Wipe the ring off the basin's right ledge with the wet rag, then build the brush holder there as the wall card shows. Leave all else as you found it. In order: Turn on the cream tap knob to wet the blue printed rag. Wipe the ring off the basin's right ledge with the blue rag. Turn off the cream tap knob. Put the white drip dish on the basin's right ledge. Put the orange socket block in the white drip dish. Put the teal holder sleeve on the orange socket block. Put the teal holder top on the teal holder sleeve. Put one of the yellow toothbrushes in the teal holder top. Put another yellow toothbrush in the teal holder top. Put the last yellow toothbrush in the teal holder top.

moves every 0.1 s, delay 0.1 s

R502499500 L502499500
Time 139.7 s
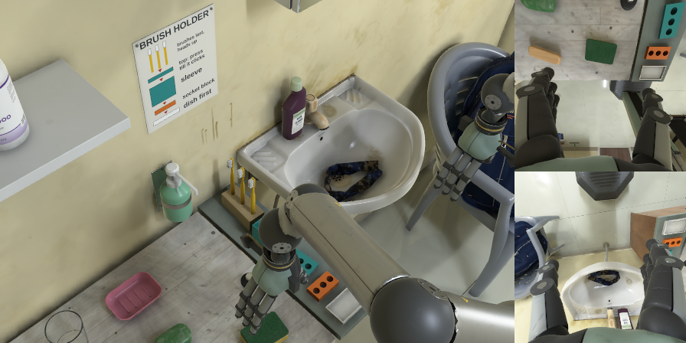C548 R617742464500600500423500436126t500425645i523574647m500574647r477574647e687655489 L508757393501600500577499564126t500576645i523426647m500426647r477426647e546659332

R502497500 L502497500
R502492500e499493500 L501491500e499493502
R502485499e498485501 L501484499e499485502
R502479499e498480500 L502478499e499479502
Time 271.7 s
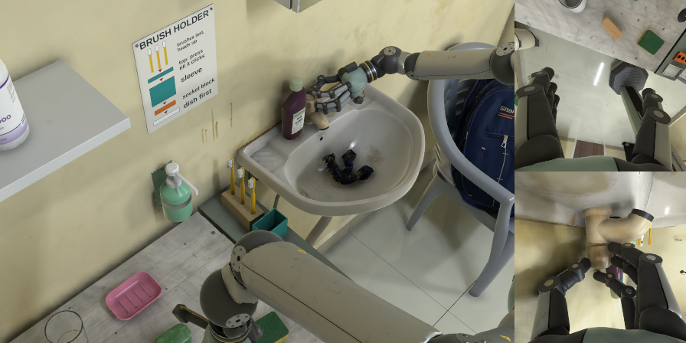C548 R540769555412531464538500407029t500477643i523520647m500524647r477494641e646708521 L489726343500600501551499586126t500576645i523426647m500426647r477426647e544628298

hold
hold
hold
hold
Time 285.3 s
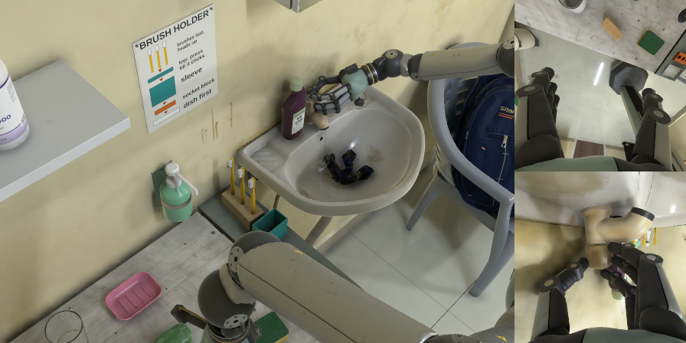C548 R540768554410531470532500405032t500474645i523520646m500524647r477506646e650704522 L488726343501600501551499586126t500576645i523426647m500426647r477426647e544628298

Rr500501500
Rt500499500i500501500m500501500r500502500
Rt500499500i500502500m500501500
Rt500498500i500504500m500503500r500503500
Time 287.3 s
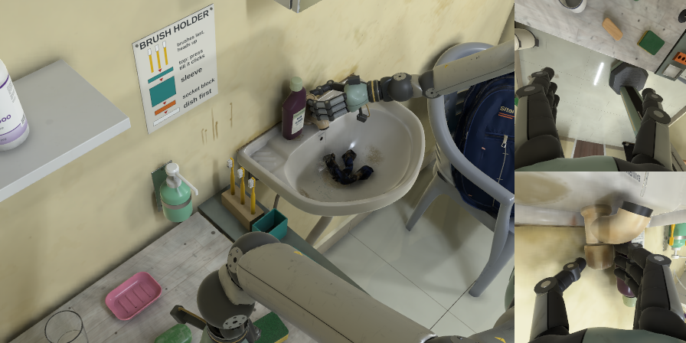C548 R539768552405531510490500401043t500469645i523530647m500529647r477529647e663697524 L488726343501600501551499586126t500576645i523426647m500426647r477426647e544628298

hold
hold
hold
hold
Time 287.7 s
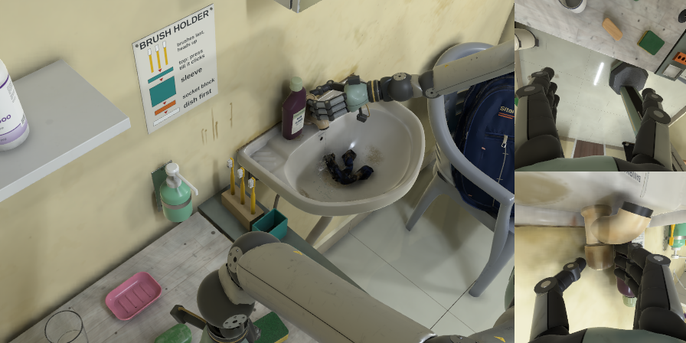C548 R539768552405531510490500401043t500469645i523529647m500529647r477529647e663697524 L488726343501600501551499586126t500576645i523426647m500426647r477426647e544628298

hold
hold
hold
hold
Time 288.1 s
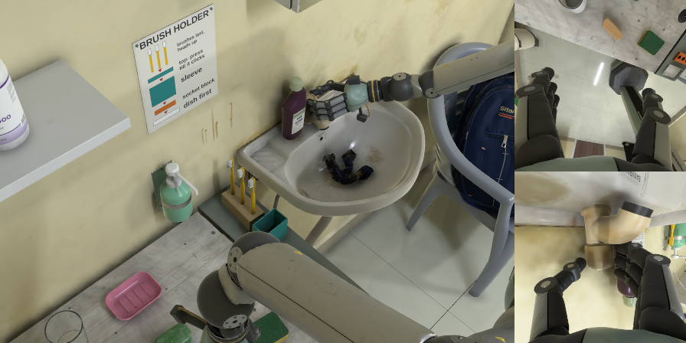C548 R539768553405531510490500401043t500469645i523529647m500529647r477529647e663697524 L488726343501600501551499586126t500576645i523426647m500426647r477426647e544628298

hold
hold
hold
hold
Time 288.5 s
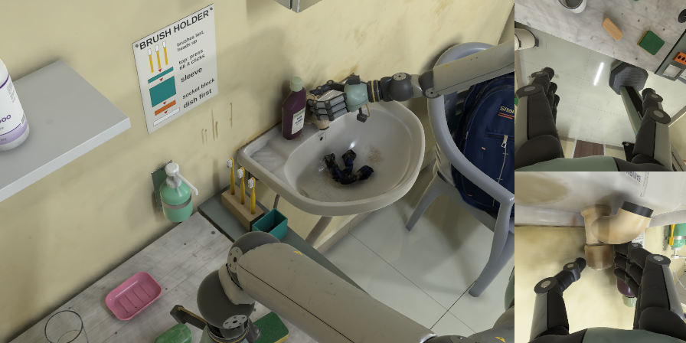C548 R539768552405531510490500401043t500469645i523529647m500529647r477529647e663697524 L488726343501600501551499586126t500576645i523426647m500426647r477426647e544628298

hold
hold
hold
hold
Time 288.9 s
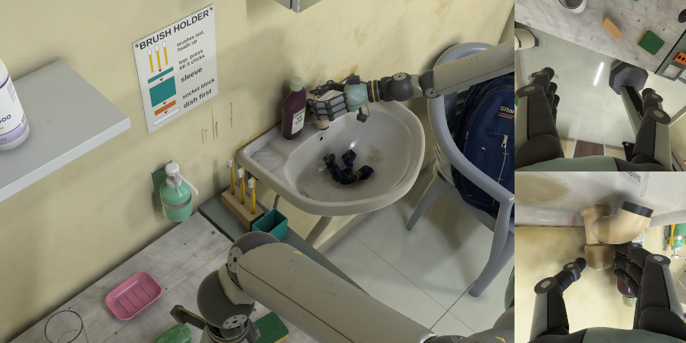C548 R539768552405531510490500401043t500469645i523529647m500529647r477529647e663697524 L488726343501600501551499586126t500576645i523426647m500426647r477426647e544628298

hold
hold
hold
hold
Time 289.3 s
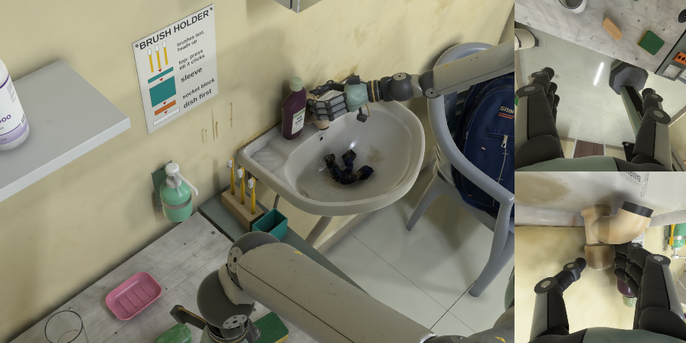C548 R539768552405531510490500401043t500469645i523529647m500529647r477529647e663697524 L488726343501600501551499586126t500576645i523426647m500426647r477426647e544628298

hold
hold
hold
hold
